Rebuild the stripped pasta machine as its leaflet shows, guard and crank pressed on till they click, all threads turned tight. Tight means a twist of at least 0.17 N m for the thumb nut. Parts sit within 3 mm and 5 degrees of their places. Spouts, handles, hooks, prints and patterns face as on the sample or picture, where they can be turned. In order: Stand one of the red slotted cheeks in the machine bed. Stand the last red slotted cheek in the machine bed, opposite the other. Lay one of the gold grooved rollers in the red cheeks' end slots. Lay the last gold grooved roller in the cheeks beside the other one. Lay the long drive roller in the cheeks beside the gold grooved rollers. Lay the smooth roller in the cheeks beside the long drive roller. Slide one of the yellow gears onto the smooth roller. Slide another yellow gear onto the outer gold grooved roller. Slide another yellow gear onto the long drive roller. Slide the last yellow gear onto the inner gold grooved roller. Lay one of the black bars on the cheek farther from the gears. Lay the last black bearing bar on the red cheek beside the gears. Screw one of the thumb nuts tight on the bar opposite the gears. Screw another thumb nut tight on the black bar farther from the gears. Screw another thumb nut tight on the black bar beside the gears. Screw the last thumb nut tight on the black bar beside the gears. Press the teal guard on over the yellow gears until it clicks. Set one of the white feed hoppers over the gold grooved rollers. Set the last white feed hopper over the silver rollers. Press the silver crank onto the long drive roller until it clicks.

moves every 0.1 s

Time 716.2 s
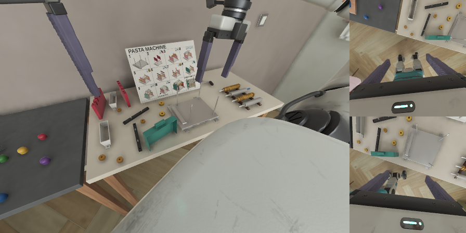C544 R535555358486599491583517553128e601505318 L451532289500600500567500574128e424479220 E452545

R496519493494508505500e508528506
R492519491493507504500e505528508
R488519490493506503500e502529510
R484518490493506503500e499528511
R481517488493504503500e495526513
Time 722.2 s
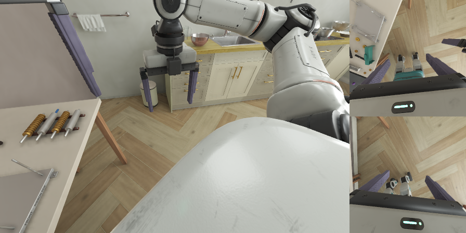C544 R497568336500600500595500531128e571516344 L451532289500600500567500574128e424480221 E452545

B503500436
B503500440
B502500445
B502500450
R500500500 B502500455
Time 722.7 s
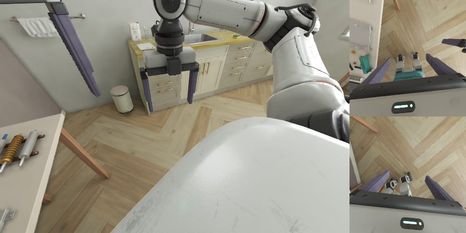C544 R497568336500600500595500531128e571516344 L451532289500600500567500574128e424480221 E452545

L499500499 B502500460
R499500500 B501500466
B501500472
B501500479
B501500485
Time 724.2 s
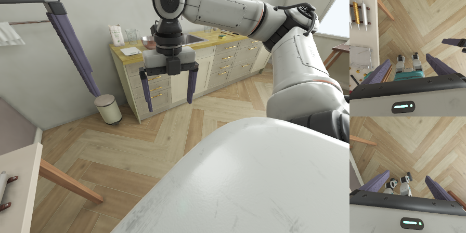C544 R497568336500600500595500531128e570515344 L451532289500600500567500574128e424479220 E452545

B554500499
B545500500
B534500500
B521500500
L502499498 B509500500
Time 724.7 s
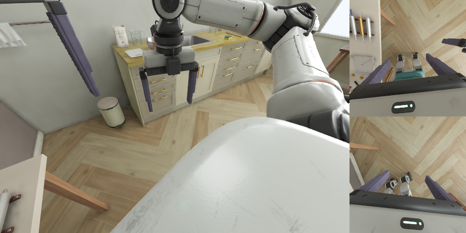C544 R497568336500600500595500531128e571515343 L451532289500600500567500574128e425479220 E452545

B502500504
B501500511
B504500520
B508500528
R498500500 L498500500 B511500535
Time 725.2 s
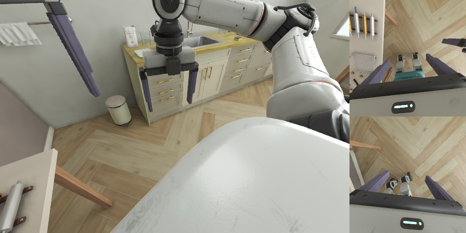C544 R497568336500600500595500531128e570515344 L451532289500600500567500574128e424479220 E452545

B513500542
R499500500 B514501549
B515501556
B516501562
B518501567
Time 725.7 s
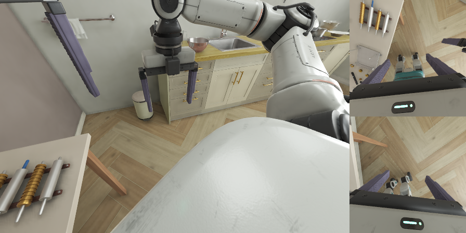C544 R497568336500600500595500531128e570515344 L451532289500600500567500574128e424479220 E452545

B519501571
R499500500 B520501575
L499500499 B521502578
B522502580
B522502581
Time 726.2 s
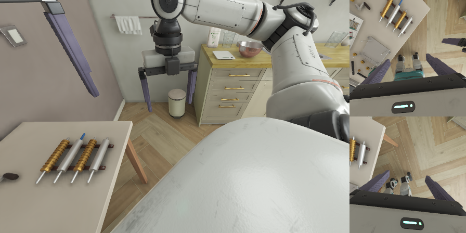C544 R497568336500600500595500531128e575515341 L451532289500600500567500574128e425479222 E452545

B522502582
B522501582
L500500500 B522501581
B521502579
B520502576
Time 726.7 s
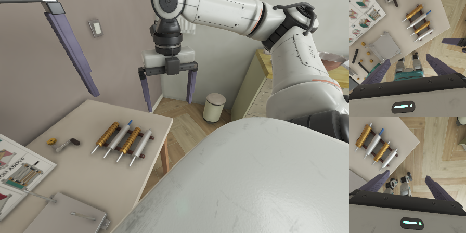C544 R497568336500600500595500531128e574515341 L451532289500600500567500574128e425479222 E452545

B519501572
B519501568
B518501563
B516501558
B513501552
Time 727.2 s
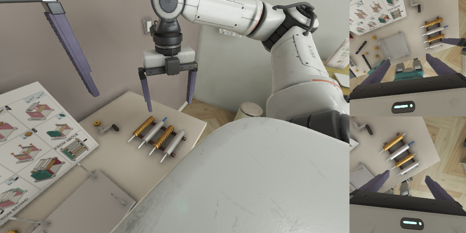C544 R497568336500600500595500531128e573515342 L451532289500600500567500574128e425479221 E452545

B512500545
L501500500 B510500538
L501500501 B508500530
R501500500 B506500523
B504500515
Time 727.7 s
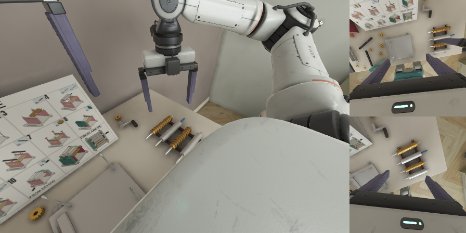C544 R497568336500600500595500531128e571515343 L451532289500600500567500574128e424480221 E452545

R502500500 L501500500
hold
hold
hold
hold
hold
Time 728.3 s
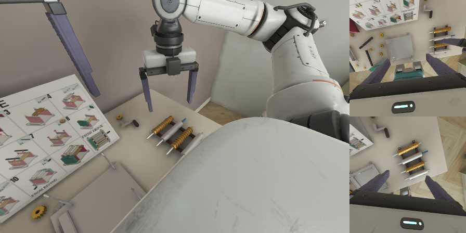C544 R497568336500600500595500531128e570515344 L451532289500600500567500574128e424480220 E452545

E513502
E540507
E574513
E604518
E623521
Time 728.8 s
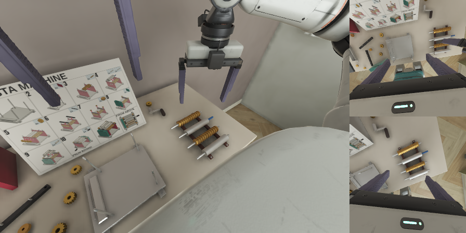C548 R531567332500600500600500499128e602514316 L472531303500600500587500549128e424479246 E471548

E626522
E613520
E584515
E549509
hold
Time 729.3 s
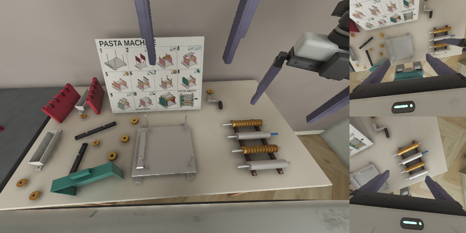C552 R574566308500600500588500453128e630513261 L508530309500600500600500503128e439477281 E498553

hold
hold
hold
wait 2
L494503503500500500460
L486507508500500500460
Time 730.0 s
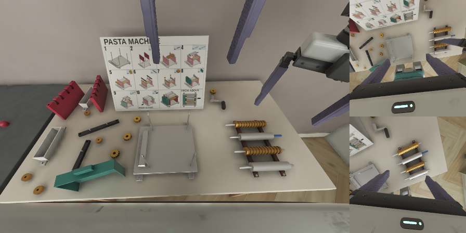C553 R576566306500600500587500450128e630513257 L509530309500600500600500500128e440477283 E500553

L475512515501499500460
L466516521
L461519524502499500460
L459520525503498501460e467509501
L459520525503498501470e469508498
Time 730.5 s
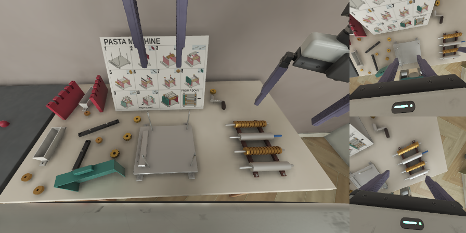C553 R576566306500600500587500450128e630513257 L491539320500600503600500502055e424482285 E500553

L459519525503498501500
L458520526503498501500
L458520526504498501500
L459520526504498501500
L459519525503498501500e476513496
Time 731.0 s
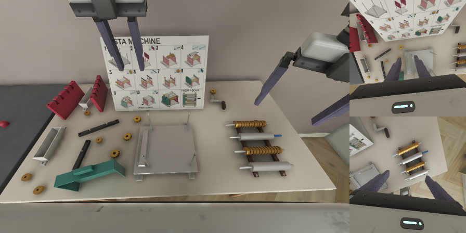C553 R576565306500600500587500450128e630513257 L468550335499600509600501506045e408490285 E500553

L459519525503498500500e478512495
L459520525503498501500e479513495
L459520525504498501500e481514496
L459519525504497501500e482514496
L459519525504497500500e483515496
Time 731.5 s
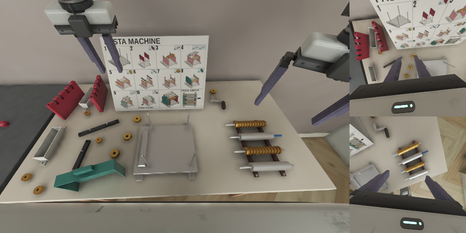C553 R576565306500600500587500450128e630513257 L445561348497599515599501510045e397497283 E500553

L459519526504498500500e485515497
L458520526503498501500e488515498
L459520525503498501500e490514499
L459520525504498500500e491514499
L459521525504498500500
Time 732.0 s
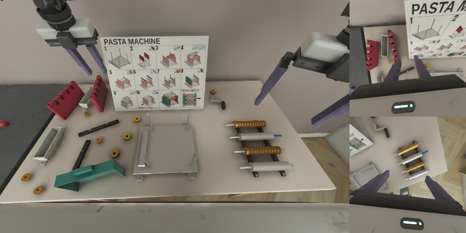C553 R576566306500600500587500450128e630513257 L423572362497598520599500514045e390505282 E500553

L461524524504498501500
L464526523503498501500
L471528518502498500500
L480528513502499500500
L489523507
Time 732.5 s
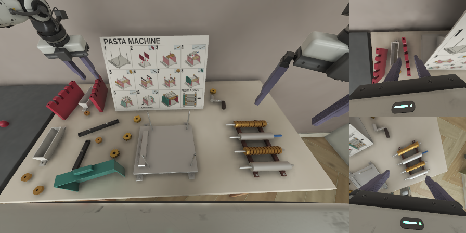C553 R576565306500600500587500450128e630513257 L405586373496597524599500517045e389514284 E500553

L496515503
L499507501
L500502500
hold
hold
hold
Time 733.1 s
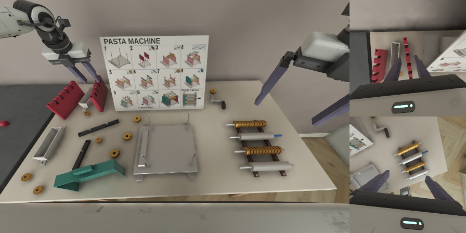C553 R576565306500600500587500450128e630513257 L404591374496597525599500517045e388516284 E500553

L500506500
L500513500
L500519500
L500521501
L501520500501500500500
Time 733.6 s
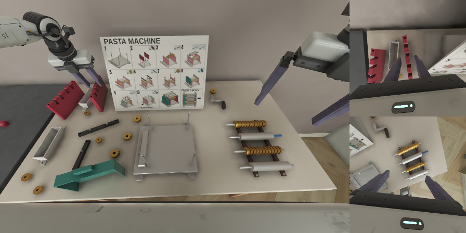C553 R576565306500600500587500450128e630513257 L404598374496597525599500517045e389520285 E500553

L501515500
L500512500
L499509500
L500505500
hold
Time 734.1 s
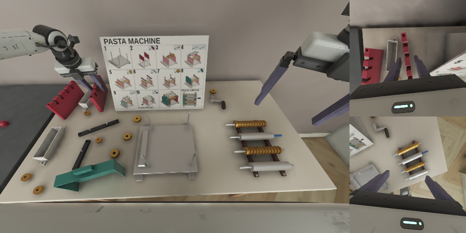C553 R576565306500600500587500450128e630513257 L404604374496596526599500517045e388522285 E500553

L500500500
L500500500500500500460
L500500500500500500460
L500500500500500500460
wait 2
L500500500500500500474
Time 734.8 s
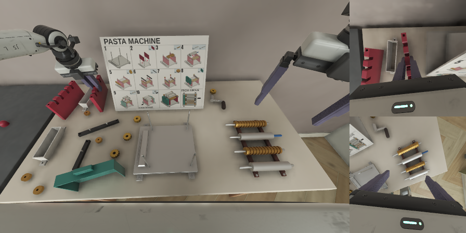C553 R576565306500600500587500450128e630513257 L404604374496596526599500517015e388522285 E500553

hold
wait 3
L500492500e501493500
L501483499
L504468495
L508458487
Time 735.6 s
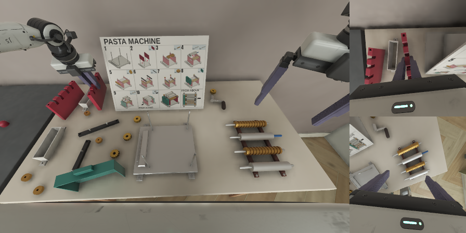C553 R576565306500600500587500450128e630513257 L405598372496597526599500517015e388518284 E500553

L514456477500501500500
L519463468500502500500
L522469464500502500500
L524472462500502500500
L525474460e490487480
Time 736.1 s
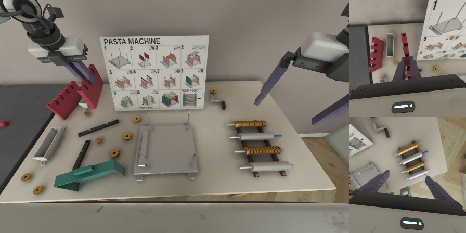C553 R576565306500600500587500450128e630513257 L414580358496596526599500515015e381510273 E500553

L525476460499502500500e492488482
L526477460e494490484
L528478460499502499500e496491487
L530478461500502499500e498490489
L531479462500502500500e501489493
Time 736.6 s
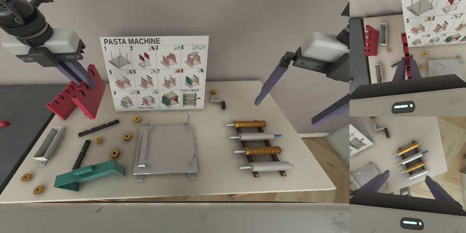C553 R576565306500600500587500450128e630513257 L430566334497596526599500511015e378504264 E500553

L533481463500502500500e505487497
L535482464499502500500e508484500
L538483465499502499500e512481503
L540486467500502499500e516480506
L543489471500502500500e522477510
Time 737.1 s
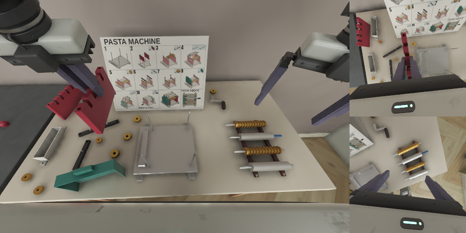C553 R576566306500600500587500450128e630513257 L449558315498596527600500507015e383495265 E500553

L547493475499502500500e529475515
L550498481500502499500e535476518
L549506485500502499500e537479520
L539516489e533488519
L528523493e525496517
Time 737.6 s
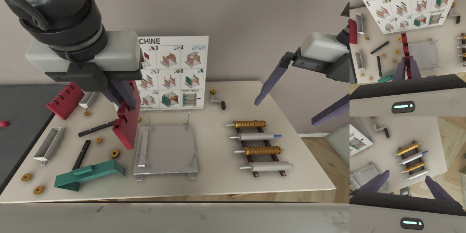C553 R576566306500600500587500450128e630513257 L473559305498596527600501504015e401484274 E500553

L515522497500501499500e514501512
L506515499e506502507
L501507499e501502503
Le500501501
L501499500
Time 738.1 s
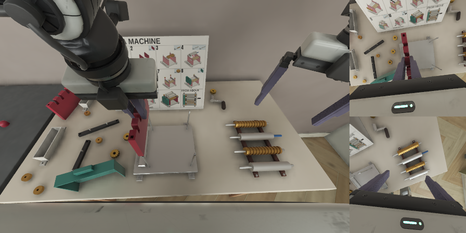C553 R576565306500600500587500450128e630513257 L477567304499596527600500504015e405484278 E500553

hold
hold
hold
L500503499
L500507499499500500500
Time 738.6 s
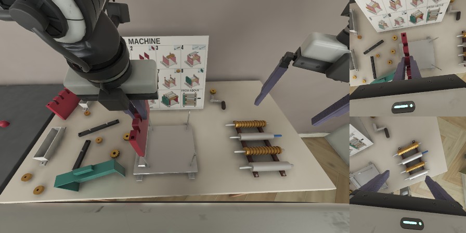C553 R576566306500600500587500450128e630513257 L477568304499596526600500504015e405485278 E500553

L500509500
L500509500
L500514499
L500521500e503505506
L500530500e506507510
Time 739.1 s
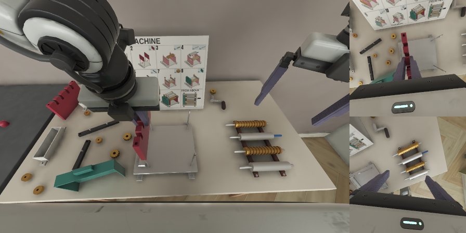C553 R576565306500600500587500450128e630513257 L477577305499597526600500504015e406487281 E500553

L501537500e509511515
L501540499e511514517
L501539499e511516517
L501533499e508515514
L501524500e507511510
